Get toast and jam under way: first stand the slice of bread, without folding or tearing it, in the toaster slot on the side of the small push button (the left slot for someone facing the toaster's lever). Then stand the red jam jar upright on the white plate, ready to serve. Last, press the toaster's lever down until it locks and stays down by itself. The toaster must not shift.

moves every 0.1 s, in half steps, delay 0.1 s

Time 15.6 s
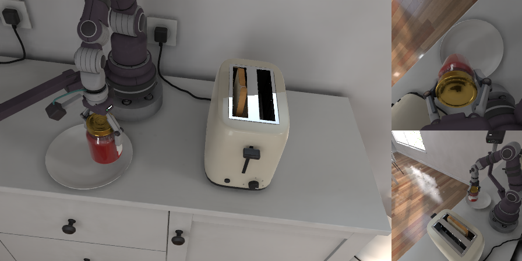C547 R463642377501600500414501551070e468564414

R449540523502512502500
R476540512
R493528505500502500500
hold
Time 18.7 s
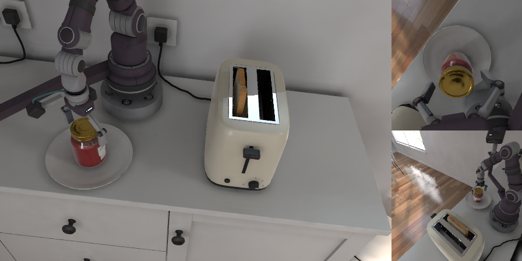C547 R454646381500600500418500557092e464565414

R517442497
R514468499
hold
hold
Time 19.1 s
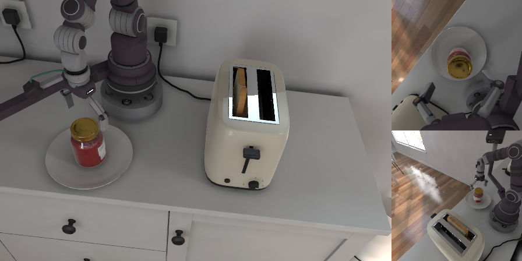C547 R457635381500600500418500557092e467562420

hold
R521486498501496494460
R544470494501492486460
R573452491500486476460
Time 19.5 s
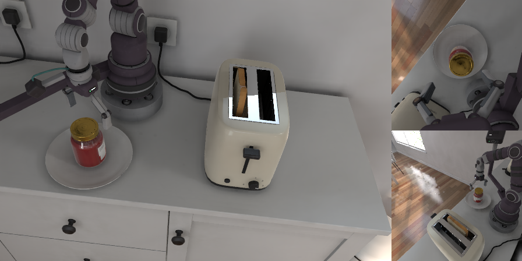C547 R459633380502600500417502556092e468562420

R594440488500482467460
R608436485500478465460
R615440482501478464460
R620448479502478466460
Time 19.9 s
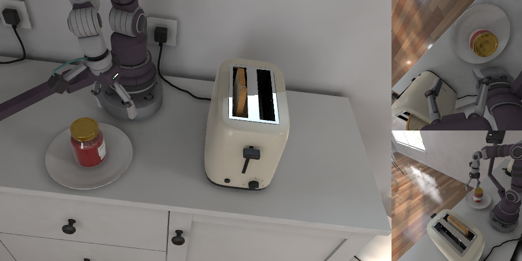C547 R476622378520598501413517547062e468561422

R622456475502480466460
R625466470500480467460
R626476466500482467461
R629482462500482467500
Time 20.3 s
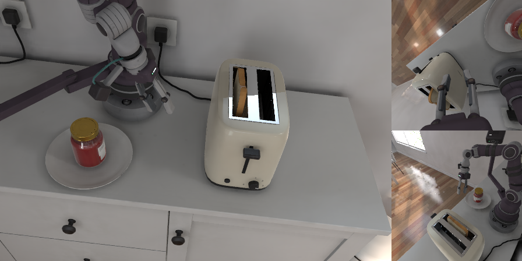C547 R497615373538592505413534536025e467564415

R629486462499484469500
R629490460499484469500
R627498460501486472500
R621520461500490478500
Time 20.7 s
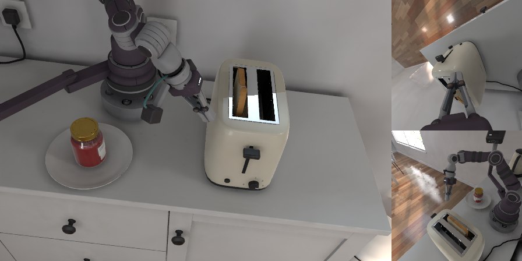C547 R520613366553584510417549527000e470572402

R610540465501492486500
R584548473499496492500
R560544482
R532528490
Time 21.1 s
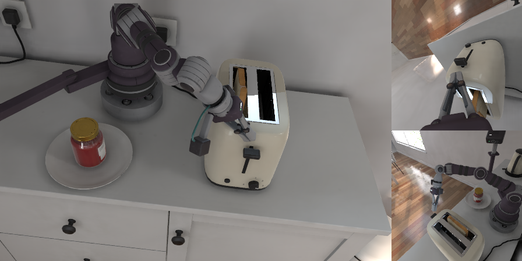C547 R538619360559580514420555523000e483587393

hold
hold
hold
hold
R500516500
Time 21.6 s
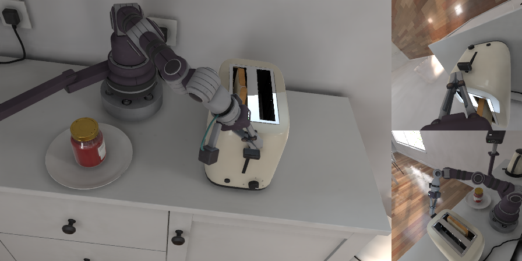C547 R541621359559579513420556523000e487591392

R500532500e495506495
R500546500
R500550500
R500554500
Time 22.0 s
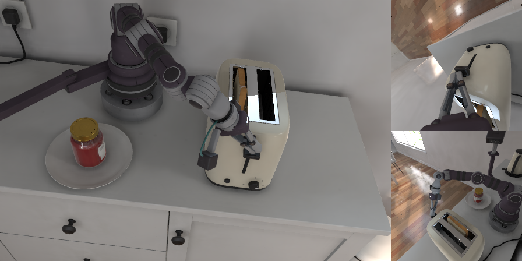C547 R541626359559579513420556523000e486592391

R500554500
R500554500
R500552500
R498548500
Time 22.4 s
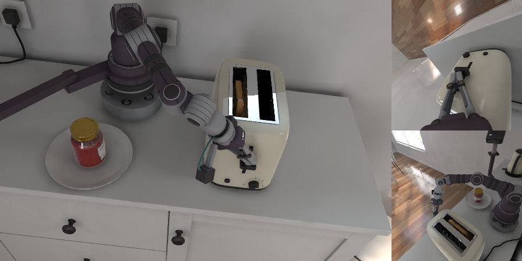C547 R541635359560579513421556523000e486594391

R498536500
R492502497
R487470494
R476460487
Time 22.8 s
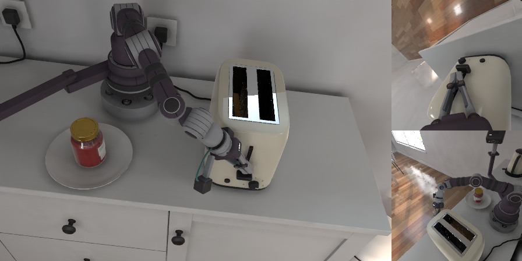C547 R540642359560579513420556524000e486596390

R468468486
R474484489
hold
hold
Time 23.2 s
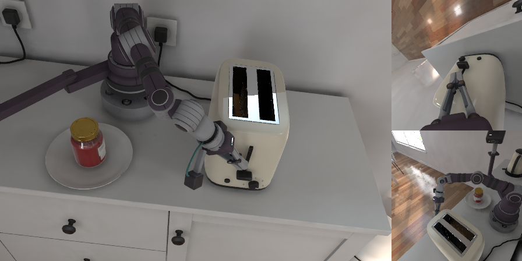C547 R536636357560579513420556523000e483594390

hold
R485490503500500500540
R468480506500500500540
R452470510500500500540
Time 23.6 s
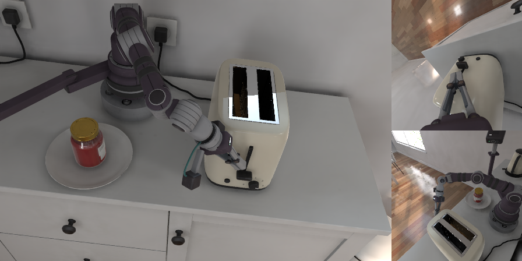C547 R534635357560579513420556523000e482593390

R443466510500500500540
R437464511500500500540
R437464511500500500540
R437462513502500500540
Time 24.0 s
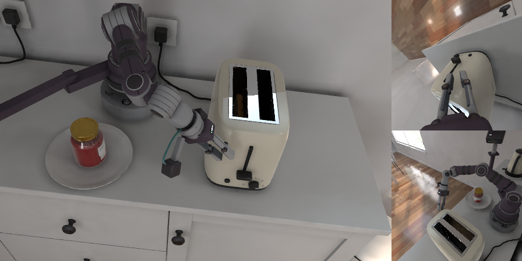C547 R525629359560579513421556523020e475585392

R437462513502500500540
R437462513500500500540
R437464511500500500540
R447470511500498502537
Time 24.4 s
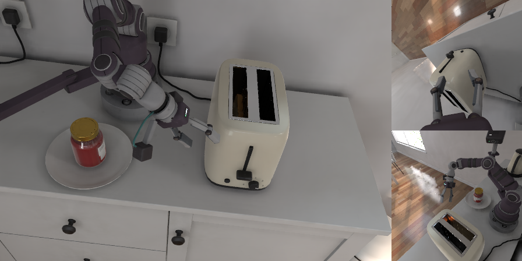C547 R514623361560579513421556524055e468580396

R462478507
R479488504
hold
hold
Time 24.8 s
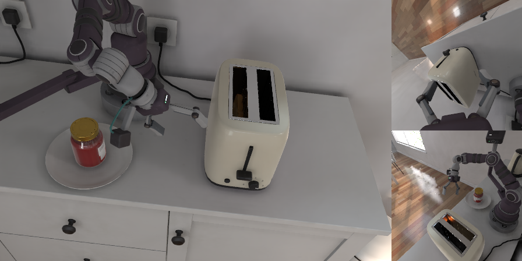C547 R506618362559580513420556523090e463578398

hold
hold
hold
hold
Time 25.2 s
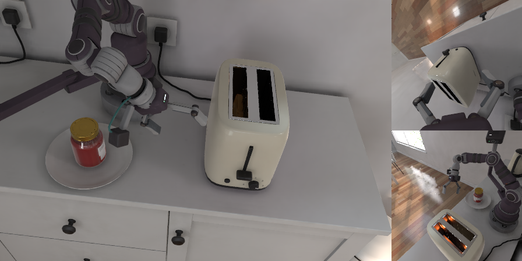C547 R506618362559580513420556523092e463578398

hold
hold
hold
hold
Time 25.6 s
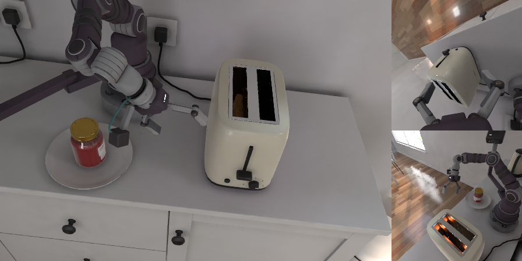C547 R506618362559580513420556523092e463578398

hold
hold
hold
hold
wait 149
done
